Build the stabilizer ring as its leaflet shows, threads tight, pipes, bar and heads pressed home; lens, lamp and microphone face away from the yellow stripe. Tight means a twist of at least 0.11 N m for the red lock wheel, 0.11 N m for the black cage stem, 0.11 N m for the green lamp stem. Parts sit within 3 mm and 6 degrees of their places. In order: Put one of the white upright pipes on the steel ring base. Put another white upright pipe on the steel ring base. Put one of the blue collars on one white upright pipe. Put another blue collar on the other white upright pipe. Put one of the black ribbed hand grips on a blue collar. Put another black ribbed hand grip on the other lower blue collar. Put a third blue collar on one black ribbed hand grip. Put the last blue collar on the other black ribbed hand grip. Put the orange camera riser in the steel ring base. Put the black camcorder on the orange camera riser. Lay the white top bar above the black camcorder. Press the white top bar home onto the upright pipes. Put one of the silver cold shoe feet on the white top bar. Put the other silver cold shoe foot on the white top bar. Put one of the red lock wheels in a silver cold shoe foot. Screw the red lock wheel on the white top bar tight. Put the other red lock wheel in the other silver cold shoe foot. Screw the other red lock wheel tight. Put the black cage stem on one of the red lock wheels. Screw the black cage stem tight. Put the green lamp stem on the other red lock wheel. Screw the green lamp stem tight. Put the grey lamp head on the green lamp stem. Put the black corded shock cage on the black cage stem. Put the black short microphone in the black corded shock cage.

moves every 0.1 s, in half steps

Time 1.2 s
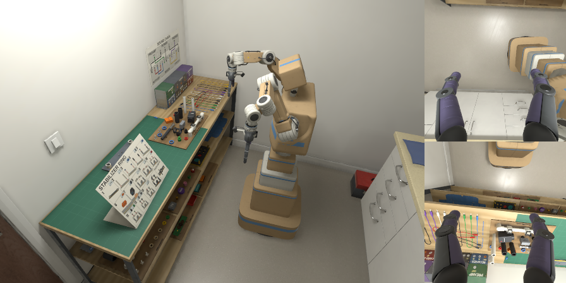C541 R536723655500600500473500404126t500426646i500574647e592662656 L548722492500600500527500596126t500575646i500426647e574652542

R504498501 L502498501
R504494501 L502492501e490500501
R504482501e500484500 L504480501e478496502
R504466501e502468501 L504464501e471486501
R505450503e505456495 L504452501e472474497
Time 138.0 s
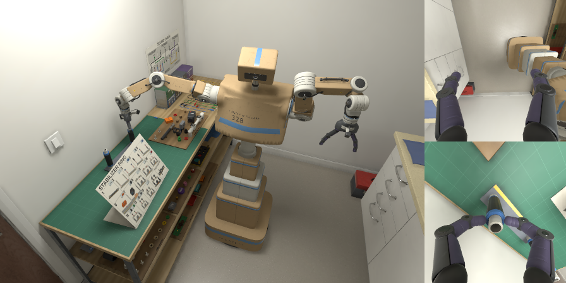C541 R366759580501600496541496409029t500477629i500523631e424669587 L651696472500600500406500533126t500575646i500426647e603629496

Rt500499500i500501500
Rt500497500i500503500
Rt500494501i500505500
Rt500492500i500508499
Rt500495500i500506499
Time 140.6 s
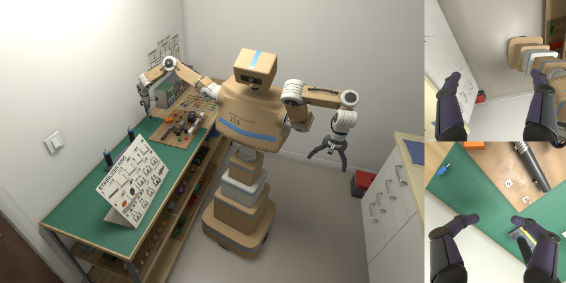C541 R389759621501600498543498410054t500464634i500535634e442660622 L627696444500600500416500554126t500575646i500426647e584629477

B518506437
B514505450
B510504465
B505502482
R504496499
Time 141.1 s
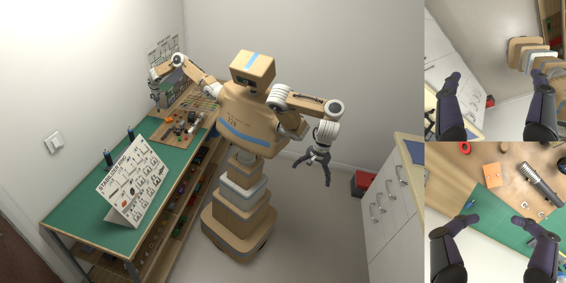C541 R403759644500600498525498403054t500464634i500535634e453660633 L604696427500600500427500568126t500575646i500426647e570629468

hold
hold
hold
R513508503500496500500
R529522507500488500500
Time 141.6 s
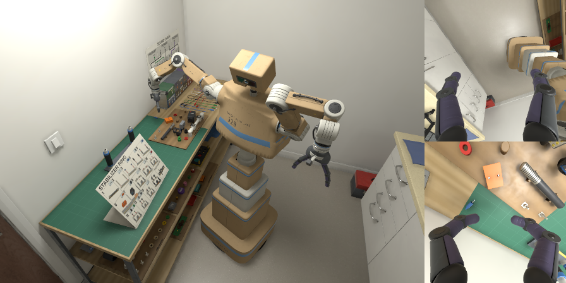C541 R403760644500600498526498404054t500464634i500535634e453660633 L604696427500600500427500568126t500575646i500426647e570629468

R551544514502480501500
R565560520502472501500
R567564520502472501500
R556556516502478499500
R536542509502486499500
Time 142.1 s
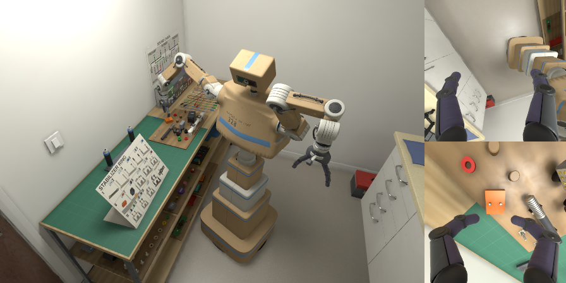C541 R416773648500600500544500410054t500464634i500535634e457663638 L604696427500600500427500568126t500575646i500426647e570629468

R516528504
R504512501
hold
hold
hold
hold
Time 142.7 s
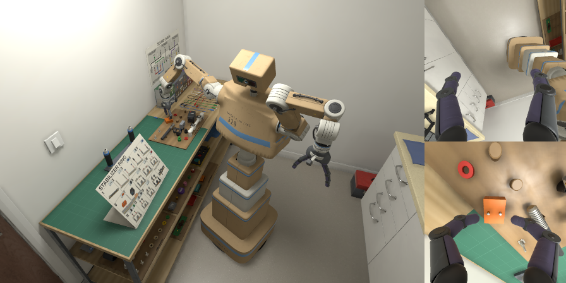C541 R419778649500600500548500412054t500464634i500535634e456665639 L604696427500600500427500568126t500575646i500426647e570629468

hold
hold
R502496501
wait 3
R504512501
R504526501
R502536499
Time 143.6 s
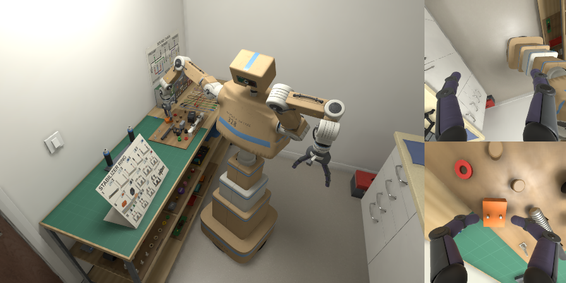C541 R419781649501600500548500412054t500464634i500535634e455667639 L604696427500600500427500568126t500575646i500426647e570629468

R502536501
R504530501
R502518499
hold
R502500499
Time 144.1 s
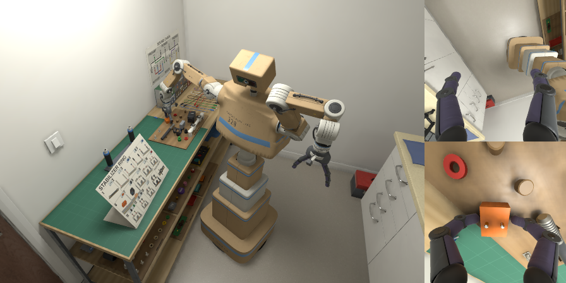C541 R419788649500600500548500412054t500464634i500535634e453673639 L604696427500600500427500568126t500575646i500426647e570629468

hold
Rt500506496i500495496
hold
Ri500495497
Ri500496499
Ri500495500
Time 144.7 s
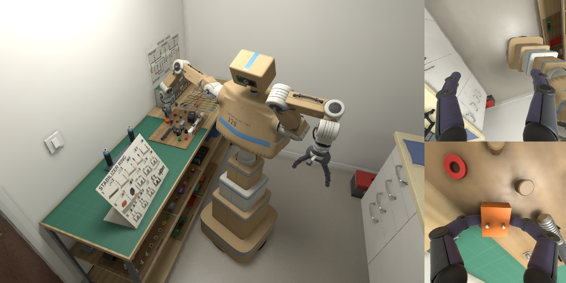C541 R419788650500600500548500412043t500470630i500529631e453673639 L604696427500600500427500568126t500575646i500426647e570629468

Ri500495500
Rt500498501i500497499
Rt500502500i500494497
Rt500506499i500490495
Rt500507498i500490496
Rt500508496i500490497
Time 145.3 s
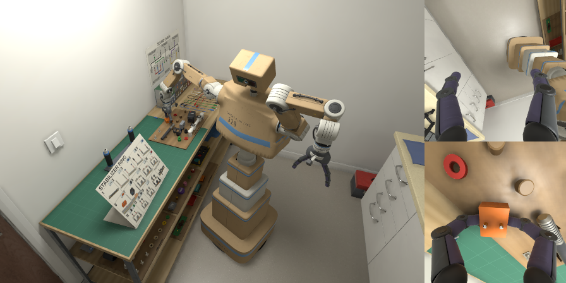C541 R419788650500600500548500412039t500470631i500525629e453673639 L604696427500600500427500568126t500575646i500426647e570629468

Rt500510496i500488497
Rt500510496
Ri500487496
hold
R504488501
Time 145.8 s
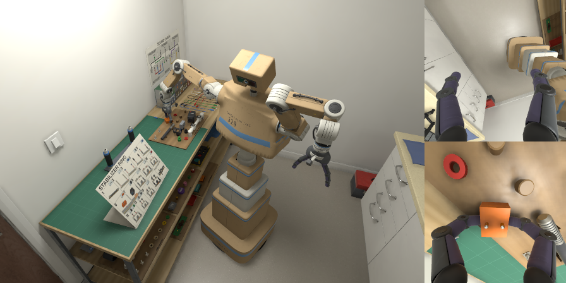C541 R419788650500600500548500412038t500471630i500526630e453673639 L604696427500600500427500568126t500575646i500426647e570629468

R502474501
R502448506
R502420516498498501500
R505398526
R504388530500496500500
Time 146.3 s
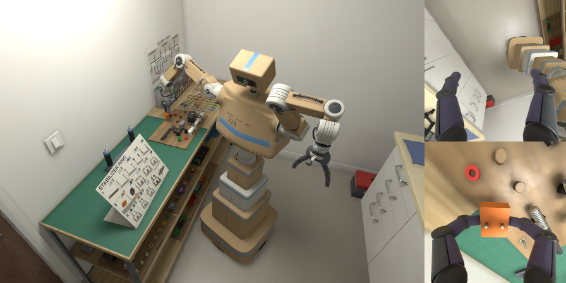C541 R419774653500600500549500413038t500471630i500526630e458662639 L604696427500600500427500568126t500575646i500426647e570629468

R502388532
R501386535
R502396531499498498500
R503410526499496498500
R503430520
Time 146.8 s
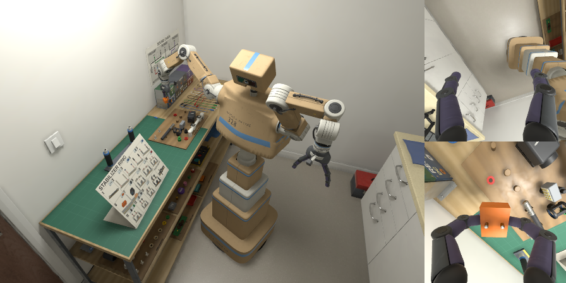C541 R419747660500600500551500414038t500471630i500526630e464647635 L604696427500600500427500568126t500575646i500426647e570629468

R504452514
R504474507
R503488503
hold
hold
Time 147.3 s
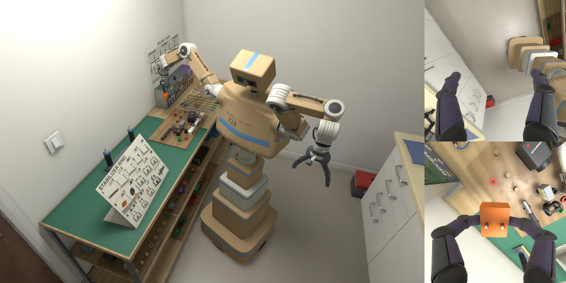C541 R419741662501600500551500414038t500471630i500526630e466644634 L604696427500600500427500568126t500575646i500426647e570629468

hold
B501500502
B503499511
B506499525
B510498539
B513498551
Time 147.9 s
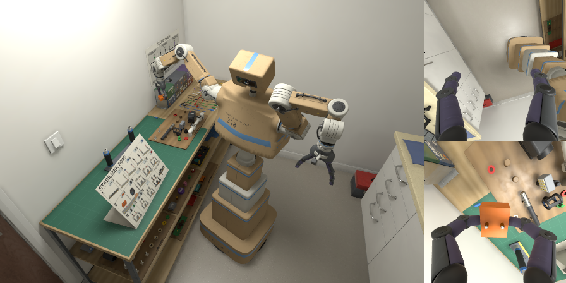C541 R410741652501600500557500418038t500471630i500526630e458644626 L610696429500600500423500563126t500575646i500426647e573629467

B515497562
B517497569
B519497574
B519497578
B520497581
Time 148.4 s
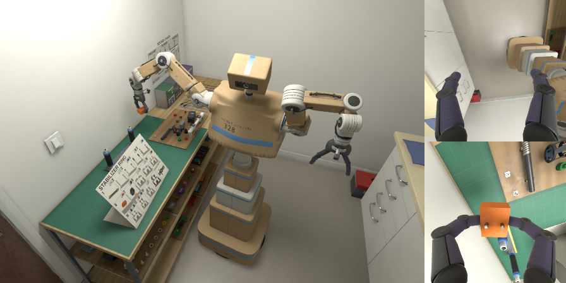C541 R381741605501600500576500434038t500471630i500526630e434644592 L630696439500600500409500542126t500575646i500426647e585629467

B519497576
B518497574
B516497566
B514497556
B511498544
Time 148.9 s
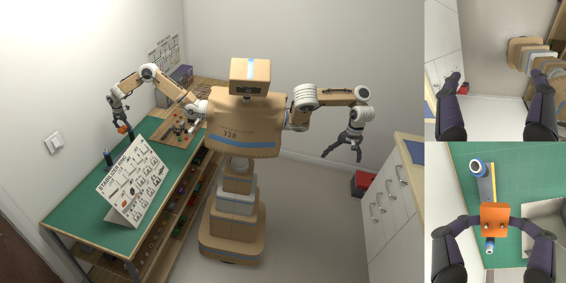C541 R366741557501600501588500453038t500471630i500526630e420644554 L646696453500600500402500520126t500575646i500426647e596629470

B508499531
B505499518
hold
hold
hold
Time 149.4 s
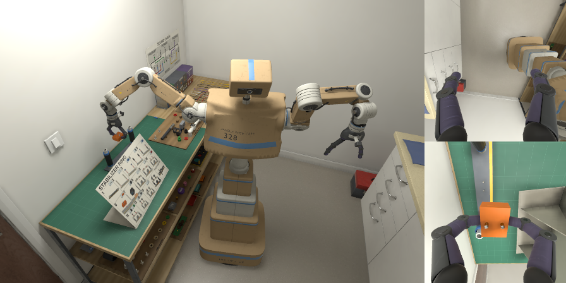C541 R363741540500600501592500460038t500471630i500526630e418644545 L651696458500600500401500513126t500575646i500426647e599629471

hold
hold
R500514506
R495534514
R488566526500498500500
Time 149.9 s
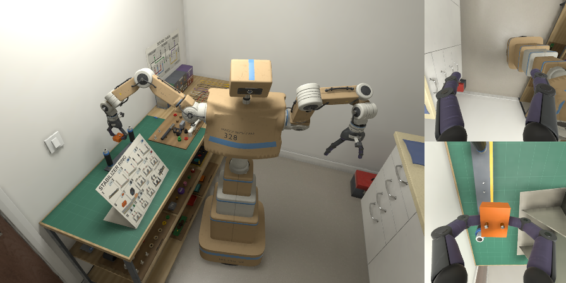C541 R362744542501600501592500460038t500471630i500526630e416647545 L651696458500600500401500513126t500575646i500426647e599629471

R482592534
R481610538498496501500
R480610536
R484600533
R487584528501498504500
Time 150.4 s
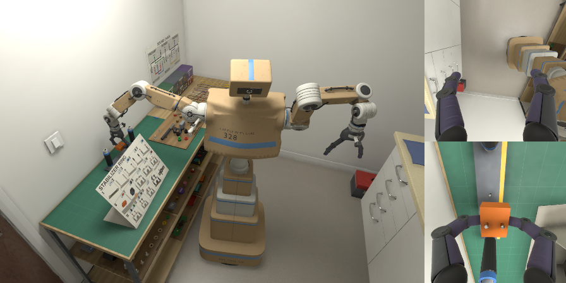C541 R357771550502600500593498462038t500471630i500526630e407667548 L651696458500600500401500513126t500575646i500426647e599629471

R492558519
R498534509
R501514504
hold
hold
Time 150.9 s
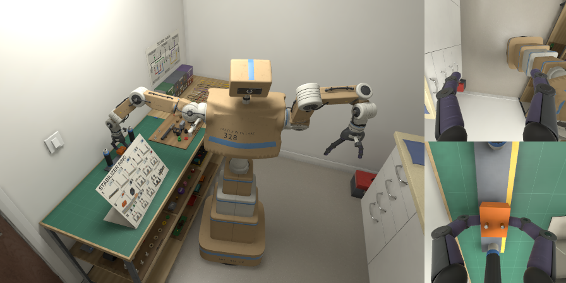C541 R356780552500600500593500463038t500471630i500526630e405675547 L651696458500600500401500513126t500575646i500426647e599629471

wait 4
R502498499
hold
hold
hold
R502506501
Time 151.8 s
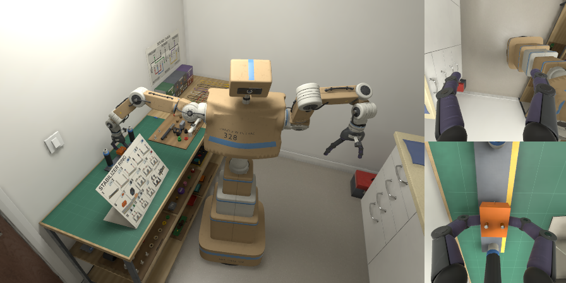C541 R356780552500600500593500463038t500471630i500526630e405675547 L651696458500600500401500513126t500575646i500426647e599629471

R502514501
R502516501
R503512503
R503512503
R502514501
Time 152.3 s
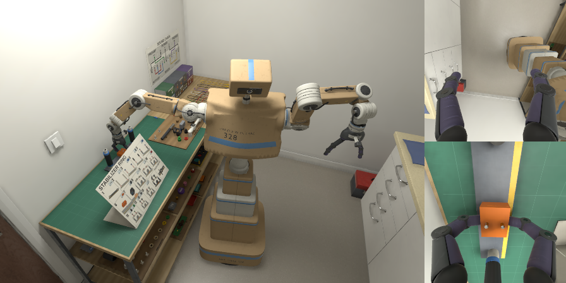C541 R356785552500600500593500463038t500471630i500526630e404678547 L651696458500600500401500513126t500575646i500426647e599629471

R502512501
R502510501
hold
hold
hold
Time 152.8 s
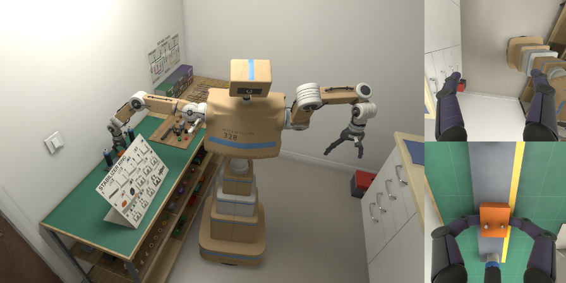C541 R356787552500600500593500463038t500471630i500526630e404681546 L651696458500600500401500513126t500575646i500426647e599629471

Rt500506498i500490497
Rt500502499i500496499
Rt500499500i500501500
Rt500497500i500503500
Rt500495502i500505500
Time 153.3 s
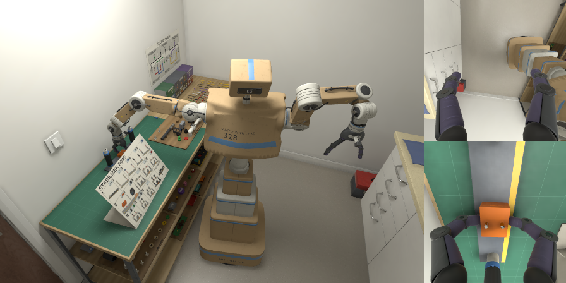C541 R356787552500600500593500463043t500469630i500528631e404681546 L651696458500600500401500513126t500575646i500426647e599629471

Rt500493504i500509504
Rt500496504i500507504
Ri500504503
R502494501
R503482503498496501500t500501500
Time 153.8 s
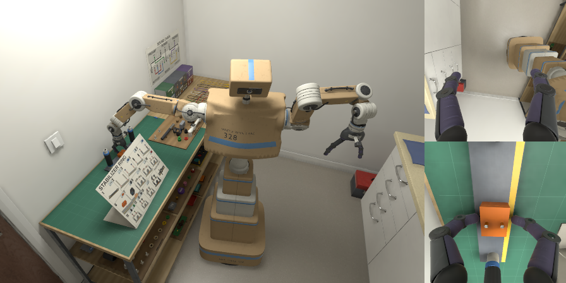C541 R356787552500600500593500463055t500464635i500535635e404681546 L651696458500600500401500513126t500575646i500426647e599629471

R504462507498490501500t500499502i500505507
R505428513500484500500t500496506
R509402518500478500500
R511386520500472500500t500497504
R511382518499470498500
